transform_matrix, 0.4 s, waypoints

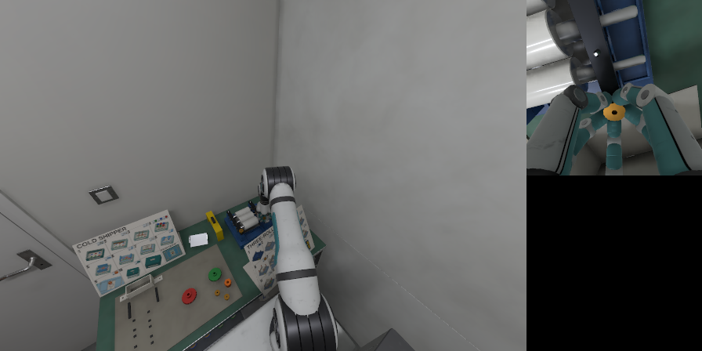R 620 -274 141, 0 0 -100, -94 -34 0, 18, tips 0 -18 146, 15 -11 145, 14 11 145, -10 13 145, -16 -1 145. Base. Camera 17 137 1033, 67 -44 -60, -55 -83 0
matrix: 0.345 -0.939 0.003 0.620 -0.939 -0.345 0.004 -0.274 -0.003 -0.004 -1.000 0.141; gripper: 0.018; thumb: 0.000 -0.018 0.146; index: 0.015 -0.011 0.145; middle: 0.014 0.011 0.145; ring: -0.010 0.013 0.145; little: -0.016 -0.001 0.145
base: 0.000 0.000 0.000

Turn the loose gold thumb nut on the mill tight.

matrix: 0.038 -0.999 0.003 0.619 -0.999 -0.038 0.004 -0.276 -0.004 -0.003 -1.000 0.142; gripper: 0.003; thumb: 0.000 -0.005 0.139; index: 0.004 0.009 0.135; middle: -0.006 0.007 0.137; ring: -0.006 -0.003 0.137; little: 0.002 -0.011 0.136
